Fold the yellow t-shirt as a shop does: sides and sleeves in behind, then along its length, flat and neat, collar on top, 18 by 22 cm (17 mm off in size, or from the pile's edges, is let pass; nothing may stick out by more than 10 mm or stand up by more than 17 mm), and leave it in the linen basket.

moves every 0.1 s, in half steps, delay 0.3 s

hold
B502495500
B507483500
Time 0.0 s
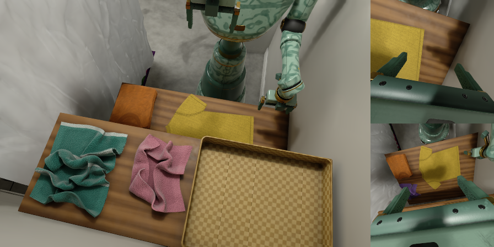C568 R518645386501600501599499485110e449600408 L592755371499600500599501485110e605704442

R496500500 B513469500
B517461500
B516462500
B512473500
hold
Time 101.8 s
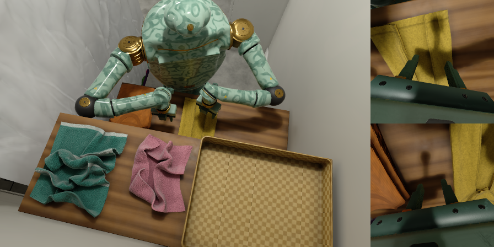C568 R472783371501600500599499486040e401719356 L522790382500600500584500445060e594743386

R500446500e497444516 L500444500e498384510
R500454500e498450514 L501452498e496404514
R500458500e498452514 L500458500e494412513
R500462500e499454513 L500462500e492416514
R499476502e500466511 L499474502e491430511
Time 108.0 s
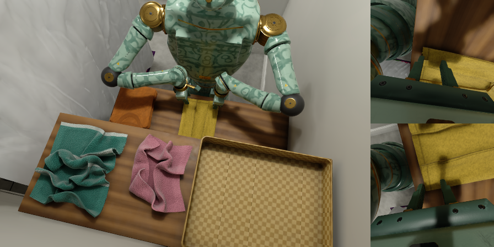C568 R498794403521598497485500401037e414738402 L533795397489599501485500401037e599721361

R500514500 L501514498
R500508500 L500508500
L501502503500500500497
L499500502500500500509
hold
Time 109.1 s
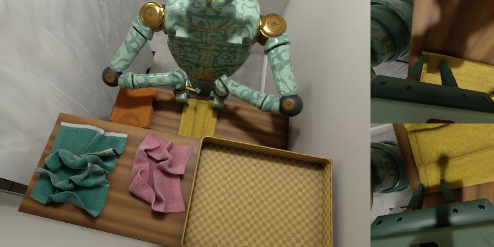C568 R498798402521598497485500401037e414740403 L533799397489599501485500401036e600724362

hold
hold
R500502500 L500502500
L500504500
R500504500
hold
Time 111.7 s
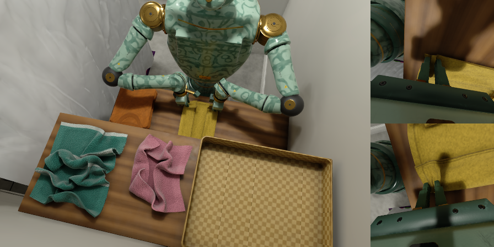C568 R497800399521598497485500401013e414740403 L533801394489599502485500401013e601725363

R498502499500500500497 L499504497498500499497
R499502497500500500505 L500504496498500499497
R499502497500500500490 L500504496500500500505
L501504498500500500509
R500502500500500500506
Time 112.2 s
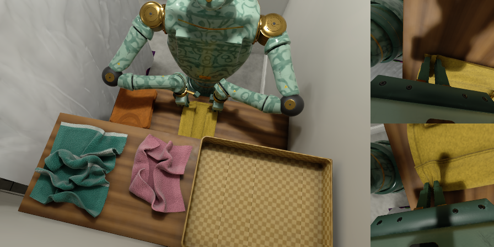C568 R497800399521598497485500401008e414739403 L533801394489599501485500401010e601725363

R500502500500500500503 L500504500500500500497
hold
L500504500500500500503
hold
L500504500498500499495
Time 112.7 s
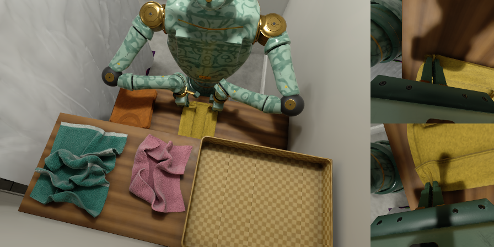C568 R497800399521598497486500401005e414739403 L533801393489599502485500401005e602725363

hold
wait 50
R500496500 L500498500
R500490500 L500490500
R499482497 L498482499
R499474497 L497474497
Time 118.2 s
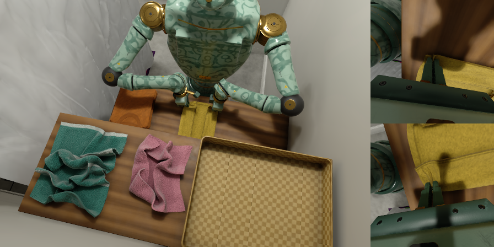C568 R497800399521598497486500401005e414739403 L533801393489599501485500401003e601725363

R499466493 L499466493
R498464490 L500464491
R497460486 L497460488
R497458481 L496458483
R496456479 L496456479
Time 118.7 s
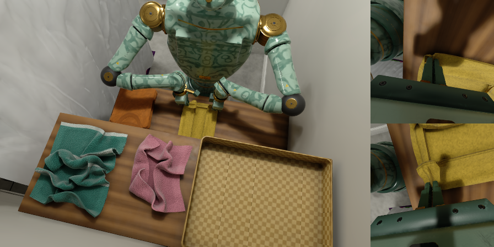C568 R497794398521598497486500401005e413736401 L533795392489599501485499401003e601720362

R496456474 L496456474
R495458472499502502500 L496456470
R496460468497502501500 L495458467
R497460466496500500500 L495460467497500501500
R495464467493500501500 L495464467493500501500
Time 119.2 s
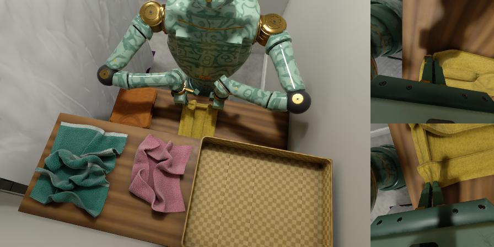C568 R496783392521598497485500401005e412728398 L532784387489599501485499401003e603710360

R494470469493500501500 L496470470491500500500
R494476473493500501500 L496474474491498500500
R496484483 L498484484
R500494496497500501500
L500500500
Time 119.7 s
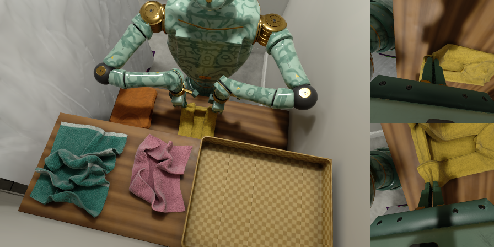C568 R494774384520598493485496401005e411722396 L530775379489599497485495401003e604702360

hold
hold
hold
R498490488496500500500 L498490488496500500500
R496480474491500500500 L495480476491500500500
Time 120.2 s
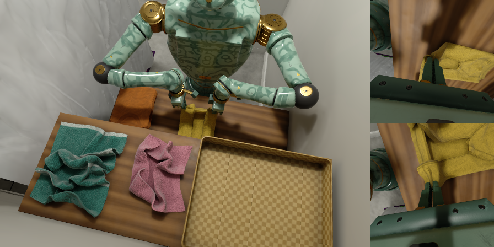C568 R494773382520598491485494401005e412722396 L530774377489599495485494401003e604702360

R494470463486500503500 L494470463486500503500
R493468456483500504500 L493468456483500504500
R492466448481500503500 L493468451481500503500
R491470446481500503500 L492468448480500502500
R490474448481500503500 L491472446480500502500
R491476446481500503500 L492476444481500503500
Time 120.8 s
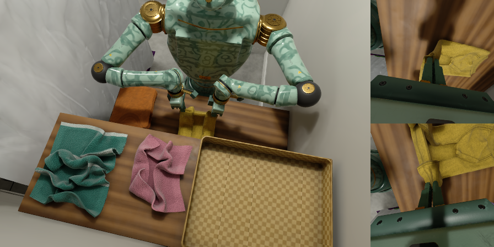C568 R493767374518596481485483402005e411716395 L529768369487598486486484402003e604697361

R492480444481500503500 L492480444481500503500
R492484444481500503500 L492484444481500503500
R492490444484500502500 L492490444484500502500
R492494444488500502500 L492494444488500502500
R492500444490500502500 L492500444490500502500
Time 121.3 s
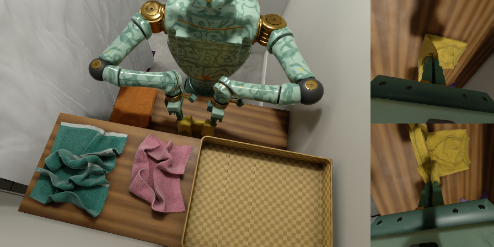C568 R491761359516593465486468406005e411712394 L526762354485594469486467407003e605694361

R491506446 L491504446493500501500
R490510448 L491510446
R490512448498500499500 L493514447
R490518448 L494518449
R491522450 L494520449
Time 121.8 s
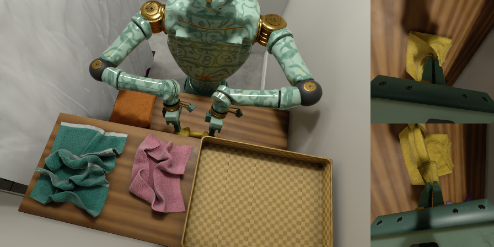C568 R488761345514590458487460409005e413712393 L524761340484591462486460410003e603697360

R492524453 L492524453
R492526453 L492526453
R493530456 L493530456
R493532460 L494532458
R494536465499500502500 L494534463
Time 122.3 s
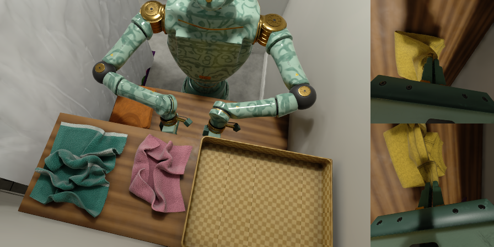C568 R486766332515589458486460409005e416716391 L522767327484591462486460409003e600703359

R495538467 L495536467
R494538469502500501500 L496538470500500500500
R496536474504500500500 L496538474504500500500
R495534476507500499500 L496534479507500499500
R497532481510500498500 L497532481510500498500
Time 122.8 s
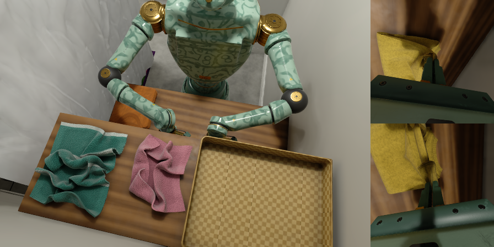C568 R484776321514590458487460409005e420721389 L520776316484591462486460409003e596710359

R497528488510500498500 L499528487510500498500
R500520491507500499500 L500522491509500500500
R500510496504500500500 L500510496
R500502500
L499498502
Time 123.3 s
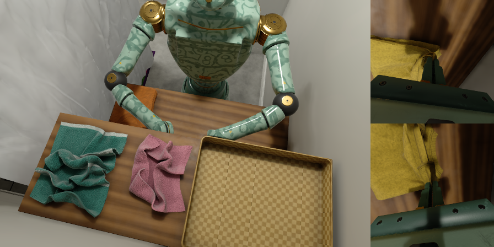C568 R484784316516592465486467407005e425724387 L519785311485594469486467407003e590715359

hold
hold
R499492506496500500500 L502492505497500501500
R501484513493500501500 L503482512493500501500
R504470526491500500500 L504468526491500500500
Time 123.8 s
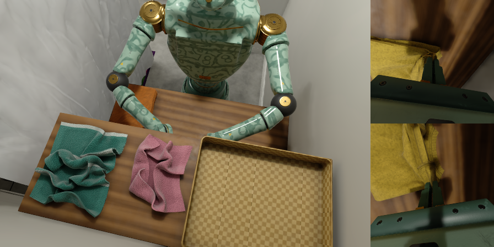C568 R483785316516593467486469406005e426724387 L519786311485594471486468406003e590716359

R507456538491500500500 L506458537491500500500
R508448547493500501500 L508450547493500501500
R508448552 L508446552496500500500
R509446554 L508444556
R508446556503502499500 L508444558504500500500
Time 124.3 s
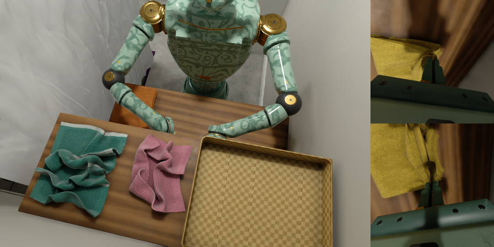C568 R484778322516591460486462408005e419721390 L520779316484592465486462408003e596711359

R509444559509502500500 L509446559510500498500
R509446560513500499500 L511448559514500497500
R510450561519500497500 L510452561517500496500
R510458561521500496500 L510456563519500497500
R510466563523500497500 L509466565521500496500
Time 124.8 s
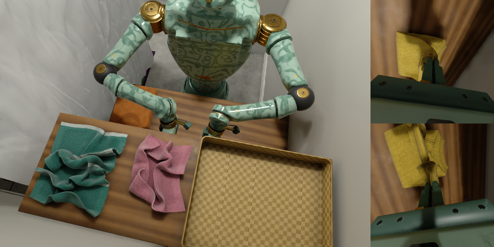C568 R487764336515591462486464408005e414713392 L522765331484593467486465408003e602700360

R511478566523500497500 L509476565526500496500
R511492564523500497500 L510492563524500495500
R511508564521500496500 L510508563521500496500
R510522561519500497500 L509522560519500497500
R508528556516500498500 L508528558518500499500
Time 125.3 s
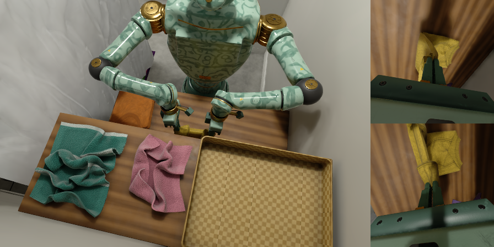C568 R489756352518596479485482403005e413708392 L525757347487598484485482403003e604693361

R509530550513500499500 L508530552514500497500
R508528543512500498500 L508528543512500498500
R506522531509500500500 L504522532509500500500
R504514521507500499500 L502514520506500501500
R502506510
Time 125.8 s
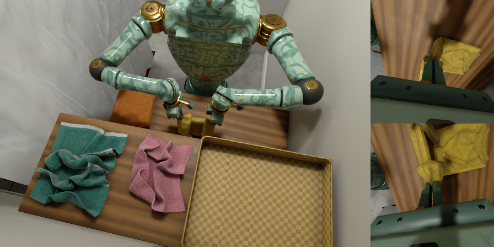C568 R492762366520598493485496401005e412713393 L527763361489599498485496401003e605696361

hold
L502500501501500498500
hold
hold
L499498502
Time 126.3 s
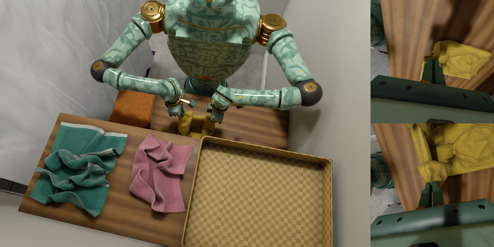C568 R492765370520598497485500401005e412714394 L528765365489599501485500401003e605697361

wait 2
R499500502
hold
R504506517e498514504 L502508516
R506516535 L506518535
R509528550 L509528550
R509536554 L507534553
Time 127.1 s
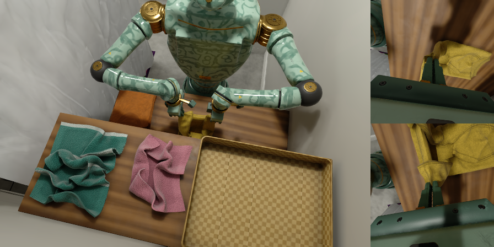C568 R492765371520598497485500401005e412715394 L528766366490599501485500401003e605697361

R507542553 L508542552
R507544549 L507546549502500501500
R505532533 L505532535
R504514517
L501502503
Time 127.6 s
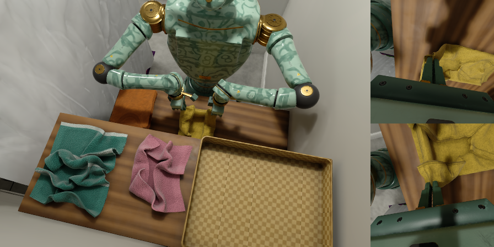C568 R494775383520598497485500401005e412722396 L530776378490599502485500401003e604703361

R500498500
hold
hold
hold
R500500500
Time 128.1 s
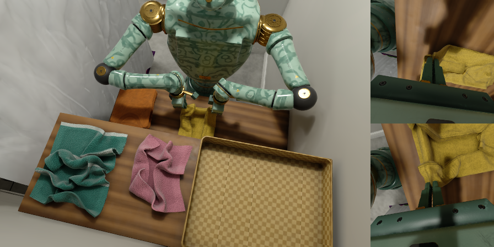C568 R495777385520598497485500401005e412724397 L530778380490599502485500401003e604705361

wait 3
R497486486498500499500 L497486486498500499500
R496474470 L496474470497500501500
R492466457496500500500 L494466458496500500500
R492466453490500502500 L494466454491500500500
R491466446486500503500 L490466448487500501500
R491468441483500504500 L490468443483500504500
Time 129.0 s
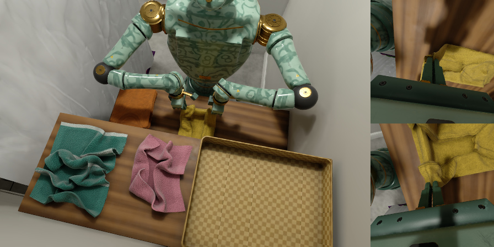C568 R494774381521598496485499401005e411721396 L530774376489599501485499401003e605702361

R490472439481500503500 L491472440481500503500
R490478439481500503500 L492478438480500502500
R490484439480500502500 L490484437480500502500
R490490439479500504500 L490490439479500504500
R490498437481500505500 L490498439481500503500
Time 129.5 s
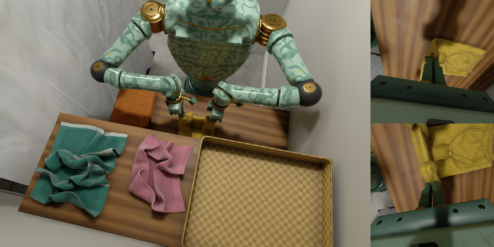C568 R492766366518597483485486402005e411714394 L528766361488598488485486402003e605697361

R492504438483500504500 L490504437483500504500
R491510440487500501500 L491510440486500503500
R491516441488500502500 L491516441488500502500
R489522445 L492522444493500501500
R490528448496500500500 L491526446
